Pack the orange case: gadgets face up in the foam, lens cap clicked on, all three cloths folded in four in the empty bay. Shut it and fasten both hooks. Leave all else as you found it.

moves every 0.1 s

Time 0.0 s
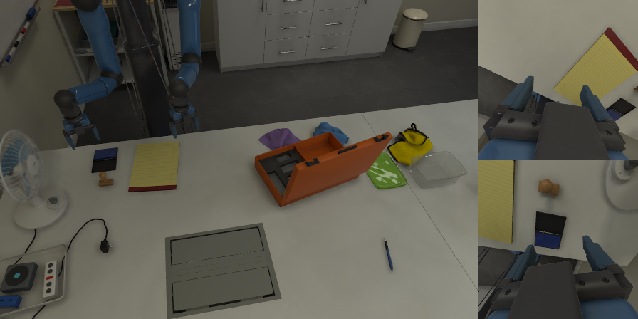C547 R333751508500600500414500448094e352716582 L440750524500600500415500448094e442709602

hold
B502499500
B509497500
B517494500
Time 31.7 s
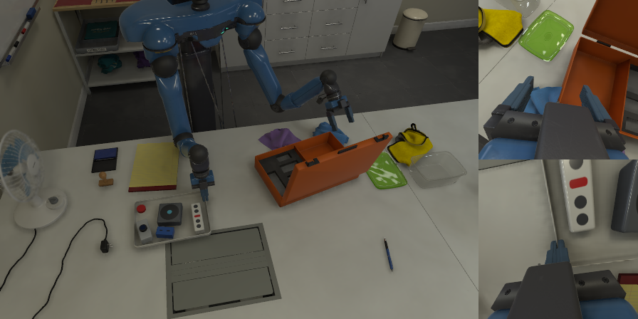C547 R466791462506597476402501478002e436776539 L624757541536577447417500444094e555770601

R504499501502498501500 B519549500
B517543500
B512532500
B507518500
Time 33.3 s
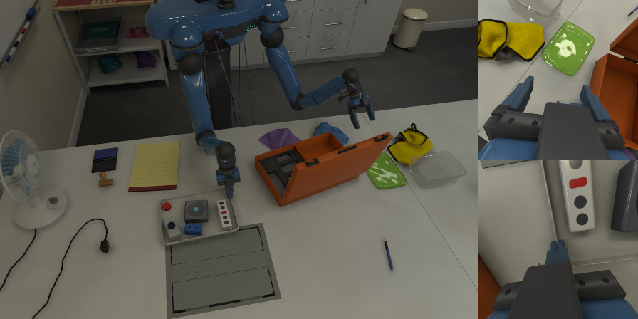C547 R489791466506597476403500477002e458776542 L647758545536577447417500444094e577770604

hold
hold
hold
hold
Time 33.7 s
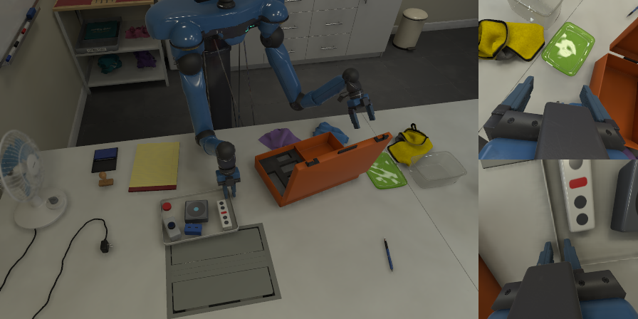C547 R489791466506597476403500477024e458776542 L647758545536577447417500444094e577770604

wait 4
R500500501
hold
R500500501
hold
hold
hold
R500497500e500497500 L500497500e500497500
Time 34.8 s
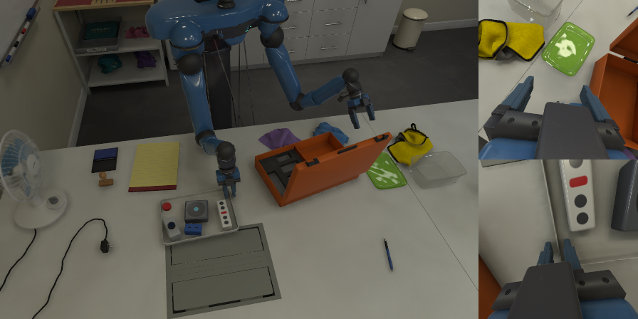C547 R489791466506597477403500477024e458776542 L647758545536577447417500444094e577770604

R500491500e500491500 L500491500e500491500
R499484500e500484500 L500484500e500484500
R499479500e500480500 L500479501e500480500
R500474501e501478498 L499474501e502478499
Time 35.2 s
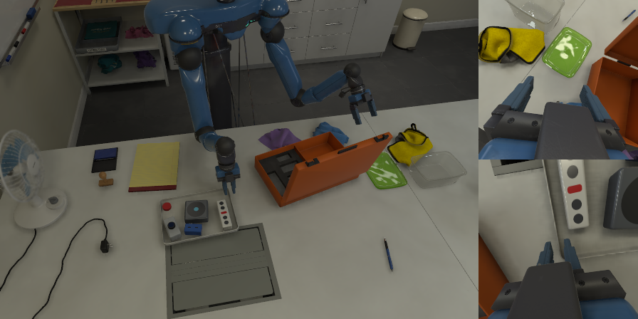C547 R489783466506597477403500477024e458770542 L647750545536577447417500444094e577763604

R500475501e501479498 L499475500e502478499
R500478500e501480499 L500477500e502479499
R500481499e500480500 L500480500e500480500
R500479500e500479500 L500479500e500480500
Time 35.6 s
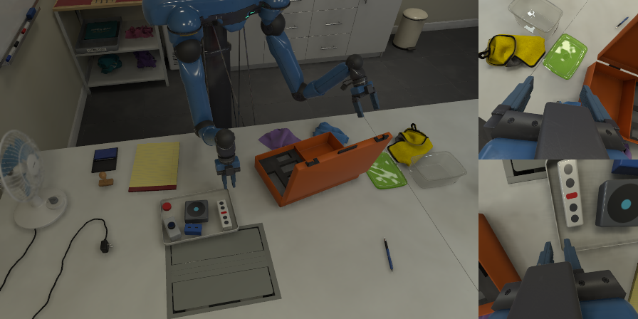C547 R489774466506597477403500477024e458760541 L647741545536577447417500444094e578754604

R500479500e500480500 L500479500e500480500
R500480500e500480500 L500480500e500480500
R500481500e500480501 L500481500e499481501
R500479500e500480500 L500480500e500480500
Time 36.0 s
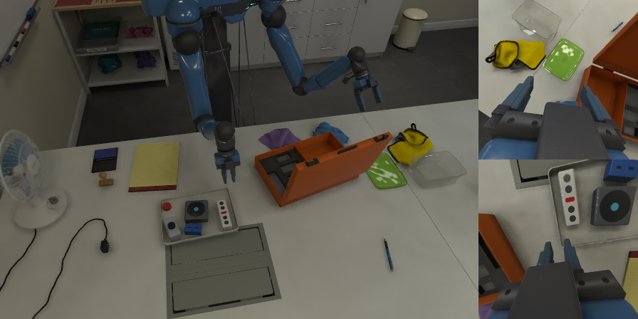C547 R489764466506597477403500477024e458751541 L647731545536577447417500444094e578745604

R500480500e500480500 L500480500e500480500
R500481500e500480501 L500480500e500480500
R500483500e499481502 L500482500e498481501
R500486500e499482503 L500487501e496483502
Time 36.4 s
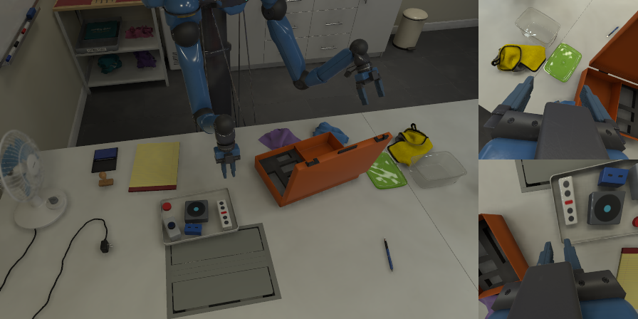C547 R489756466506597477403500477024e458742542 L647722545536577447417500444094e578736604

R499493501e499489503 L500493501e497490502
R499498501
hold
hold
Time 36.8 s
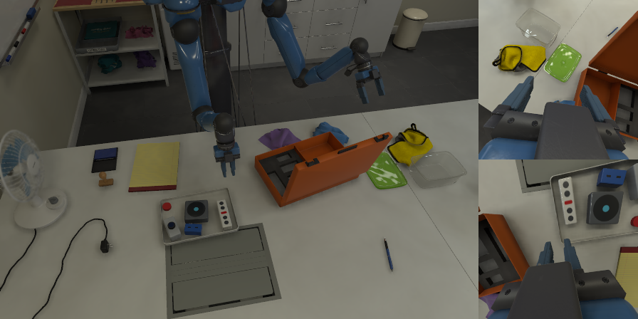C547 R489755466506597477403500477024e458739542 L647722545536577447417500444094e577733604

hold
R500500499500500500509
R498504493502500500500
R496509484504500501518
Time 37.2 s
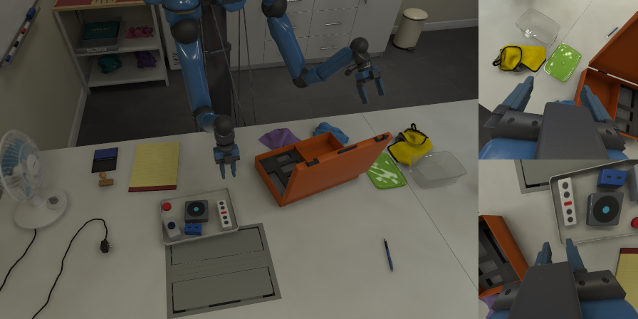C547 R488756464505598479403500477038e458739541 L647721546536577447417500444094e577733604

R495515474506499502500
R494520468507499502509 L500500499
R493522466507499502500
R492521466507499502500
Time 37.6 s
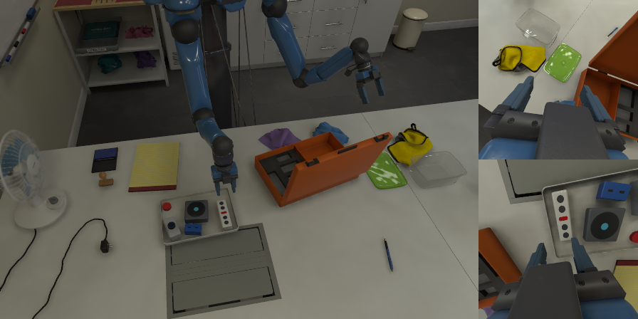C547 R486765450502599490403500475051e460734530 L647722545536577447417500444094e577733604

R493521472507500501500
R495522480506500501500
R498522488504500501500
R499521493502500501500
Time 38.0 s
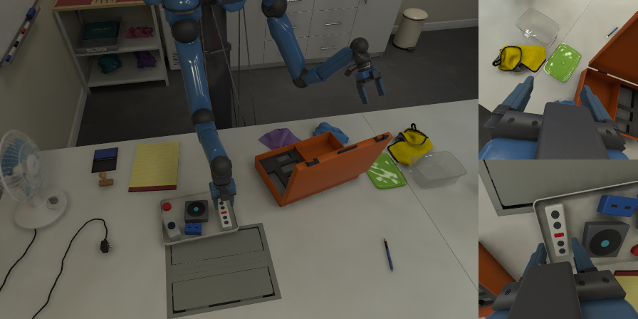C547 R484775442501600498403500475051e461727519 L647721545536577447417500444094e577733604

R499517497502500501500
R499512498
R500506498
hold
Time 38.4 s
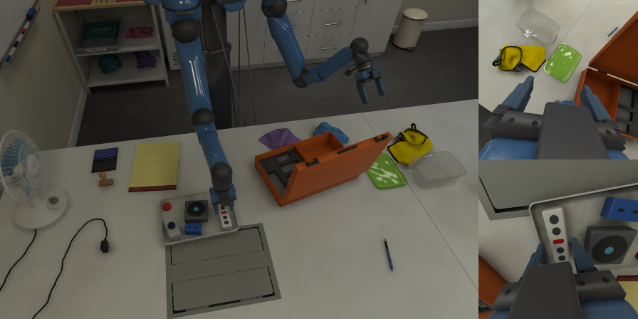C547 R484780441500600500403500475051e461726518 L647721545536577447417500444094e577733604

hold
hold
R500502501
R500505500
R500508500
